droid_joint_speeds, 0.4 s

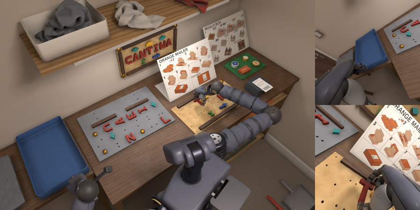R joints 75 115 -77 118 83 -52 21, 368 -542 79, 0 0 -100, 98 -22 0, 34, tips 15 12 124, 16 78 125, 7 45 63, -11 42 56, -22 42 51. L joints 116 82 -68 135 97 -99 53, 360 300 253, 0 0 -100, -100 0 0, 96, tips 15 12 123, 21 -106 124, 4 -106 125, -13 -107 122, -28 -104 102. Torso joints 572. Base. Camera -139 368 1246, 45 -46 -76, -74 -67 -3

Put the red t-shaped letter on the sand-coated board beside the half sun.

[0.11, 0.19, -0.28, -0.38, 0.41, 0.17, -0.78, 0.81, 0.000, 0.000, 0.000, 0.000, 0.000, 0.000, 0.000, 0.000, 0.000, 0.000, 0.000, 0.000, 0.000, 0.000, 0.000, 0.00, 0.00, 0.00, -0.01, 0.00, 0.00, 0.00, 0.00, 0.000, 0.000, 0.000, 0.000, 0.000, 0.000, 0.000, 0.000, 0.000, 0.000, 0.000, 0.000, 0.000, 0.000, 0.000, -0.001, 0.000, 0.000, 0.000]
